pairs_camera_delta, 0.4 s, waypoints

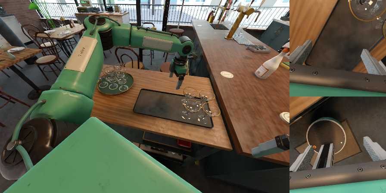R 342 167 227, 1 67 74, 84 39 -37, 110. L 187 -97 610, 1 68 74, 15 73 -67, 110. Base. Camera 563, -1 -67 -74

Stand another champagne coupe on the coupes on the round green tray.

R: position x=+0 y=+0 z=+0 rotation rx=+0.1 ry=-0.1 rz=+0.1 | L: position x=+111 y=+46 z=-2 rotation rx=-0.3 ry=-12.9 rz=-14.3 | base forward=+0 left=+0 turn_left=+0.0
